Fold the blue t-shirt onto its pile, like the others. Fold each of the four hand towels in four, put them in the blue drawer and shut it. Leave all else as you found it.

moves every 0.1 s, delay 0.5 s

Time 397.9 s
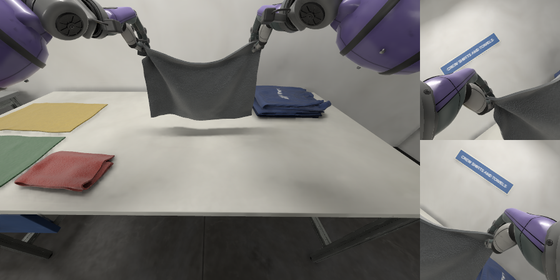C540 R535516379490580559487440579000t517543623i521557625m504555625r488553622e595517282 L450516379512576564486565425000t514456621i521443625m504443625r487448622e397522276 E500540

R501502514503501501500 L499503514501499500500
R501503514503501500500 L498503514501498500500
R502503513503501500500e495500503 L499502514
R501503512e494500504 L499503513
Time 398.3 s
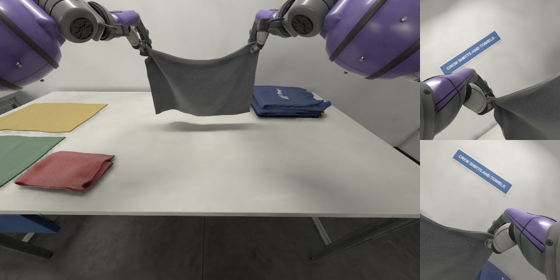C540 R536518385491578562488437577000t517543623i521557625m504556625r488553622e593519284 L450517385511575565487566426000t514456621i521443625m504443625r487448622e400523279 E500540

R502508506e499504501 L499508506500499500500e503501503
R500514499 L499514499e497504499
R500514495500500500500 L499514495500500500500
R501516494499500500500 L500517494499500500500
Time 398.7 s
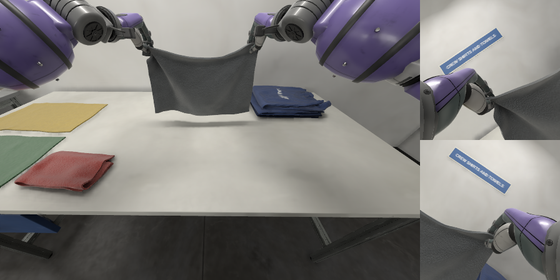C540 R536519391491576565489435575000t517543623i521557625m504556625r488553622e590520286 L449519391510575566488566426000t514456621i521443625m504443625r487448622e404523282 E500540

R501515495499500500500 L500515495498500500500
R500516495498500500500 L500515495
R500516495 L499516495
R500516494499500500500 L500516494499500500500
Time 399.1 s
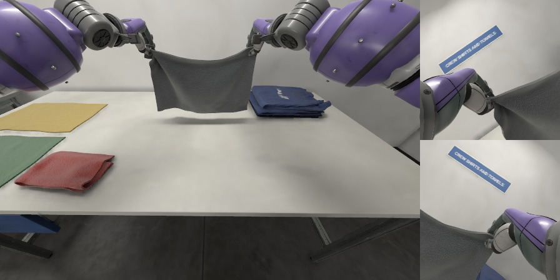C540 R537522393491575566490434574000t517543623i521557625m504556625r488553622e590523287 L449522393509575566489566426000t514456621i521443625m504443625r487448622e403525282 E500540

R500516489 L500516489
R500516484499500500500e511505492 L500515484499499500500
R500515481499501500500 L500515481
R500515481499501499500 L500515480499499500500
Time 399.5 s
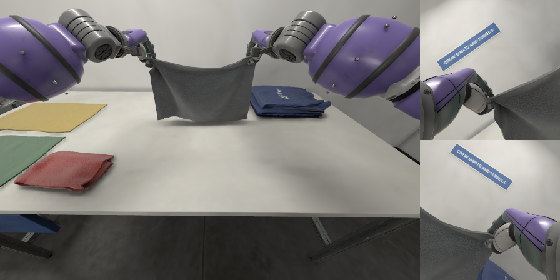C540 R537529390491576564490435575000t517543623i521557625m504556625r488553622e592526286 L449529391509576564489565425000t514456621i521443625m504443625r487448622e401528280 E500540

R500516481 L500517481
R500516482499501500500 L500516482498500500500
R500516481498501500500 L500516481
R500515481 L500515481499499500500
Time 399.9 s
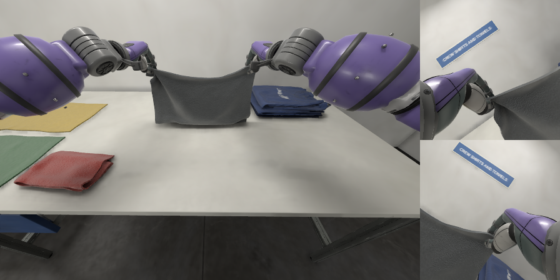C540 R537536385491577564490436576000t517543623i521557625m504556625r488553622e597530283 L449536386508577564490564424000t514456621i521443625m504443625r487448622e397532277 E500540

R499515481 L500515482499499500500
R500516482499501500500e509505492 L500515482499499500500
R500516482e507504493 L500516481e491503488
R500515482499501500500e508505492 L500515481499499500500
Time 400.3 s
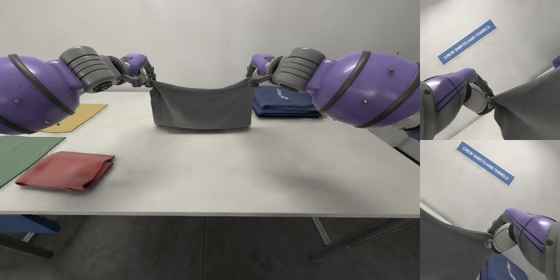C540 R537543377493577563491437577000t517543623i521557625m504556625r488553622e601533279 L449543378508578562490563423000t514456621i521443625m504443625r487448622e393535272 E500540

R500515482 L500514482
R500516482 L500517483
R499516482499501500500 L500516483
R499516483 L500516482499499500500
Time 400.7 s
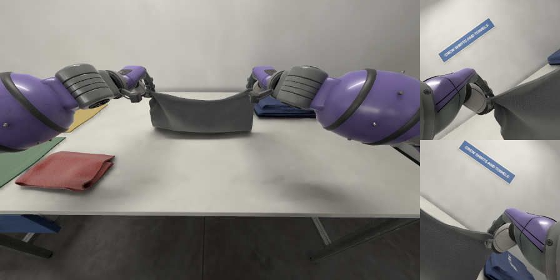C540 R537549369493578562492438578000t517543623i521557625m504556625r488553622e604536276 L449549369507578562491562422000t514456621i521443625m504443625r487448622e389538267 E500540

R500516483500501500500 L500516482
R500516483 L500515483500499500500
R500515483 L500515483
R500516483499501500500 L500516483
